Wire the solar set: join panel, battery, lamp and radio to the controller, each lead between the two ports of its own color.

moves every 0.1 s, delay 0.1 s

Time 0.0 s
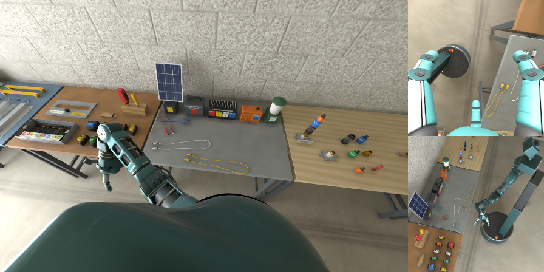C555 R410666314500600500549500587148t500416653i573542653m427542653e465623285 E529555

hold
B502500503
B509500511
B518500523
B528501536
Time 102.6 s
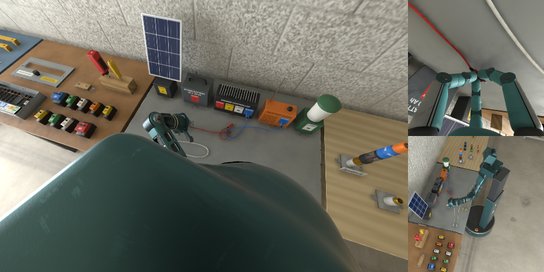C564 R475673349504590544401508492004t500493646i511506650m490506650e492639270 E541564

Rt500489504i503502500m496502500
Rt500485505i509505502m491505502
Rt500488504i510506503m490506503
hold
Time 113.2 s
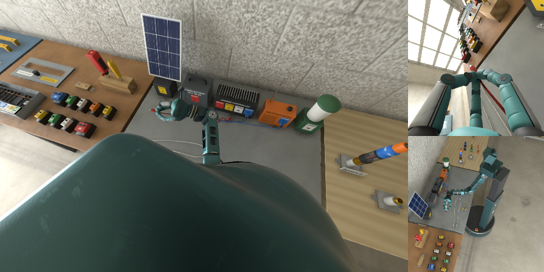C564 R447646354407531519531595494000t500495650i508505652m491505651e508639277 E541564

hold
hold
hold
hold
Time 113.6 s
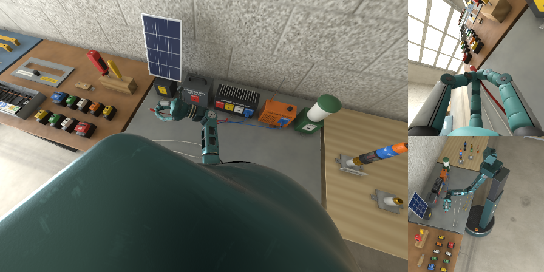C564 R447646354407531519530595494000t500495650i508505652m491505651e508639277 E541564

R494497501500500501500
R489494502501500502500
R484491503501500502500
R482490504501500503500
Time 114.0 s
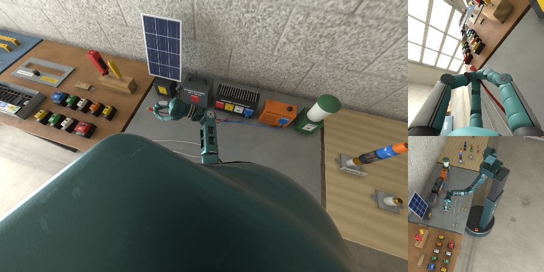C564 R444644355406529519529596494000t500495650i508505652m491505651e507638278 E541564

R480489503500500503500
R482491503500500503500
R485492502
R488493502501500502500
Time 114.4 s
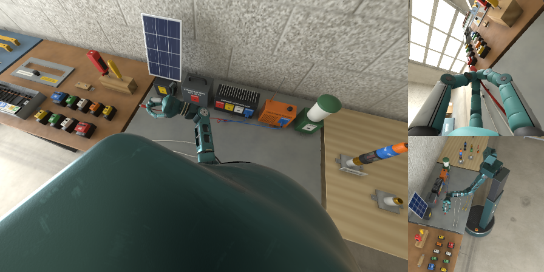C564 R437640356405526519525597495000t500495650i508505652m491505651e505637279 E541564

hold
R497499501
hold
hold
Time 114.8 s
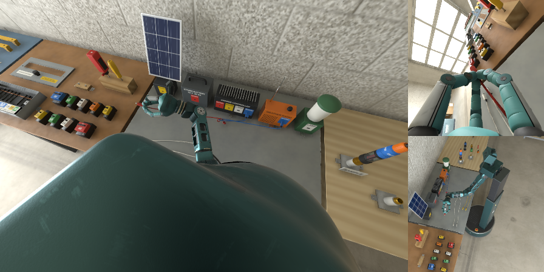C564 R435639357405524519524597496000t500495650i508505652m491505651e504637280 E541564

R495497500500500501500
R490493501
R485490502500500501500
R483489503500500501500
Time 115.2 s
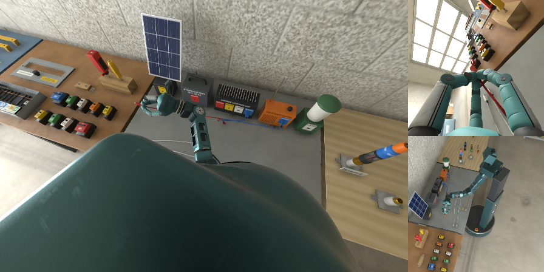C564 R432636357405523519523597496000t500495650i508505652m491505651e503637281 E541564

R482490503500500502500
R482490502
R484491502
R486492501501500501500
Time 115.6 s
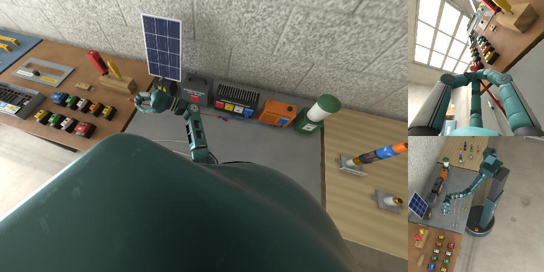C564 R426633358404522519521598495000t500495650i508505652m491505651e500636282 E541564

R491496501
R494498500
hold
hold
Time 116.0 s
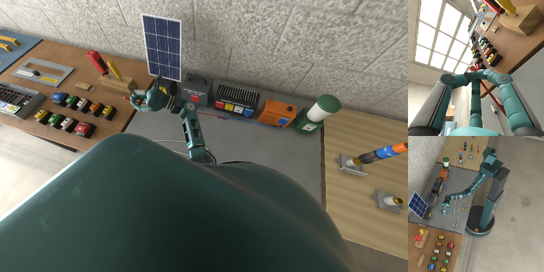C564 R424631359404521519521598496000t500495650i508505652m491505651e499635283 E541564

hold
hold
hold
hold
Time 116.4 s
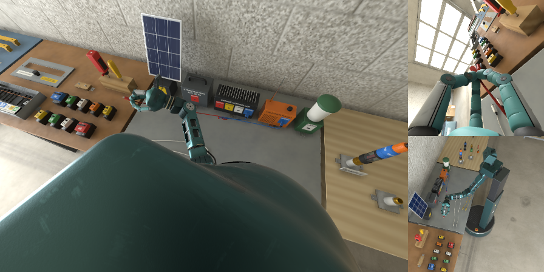C564 R424631359404521519521598496000t500495650i508505652m491505651e499635283 E541564

hold
hold
hold
hold
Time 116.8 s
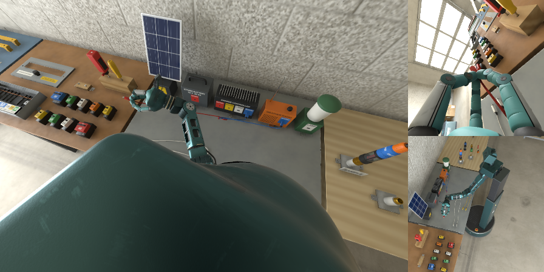C564 R424631359404521519521598496000t500495650i508505652m491505651e499635283 E541564

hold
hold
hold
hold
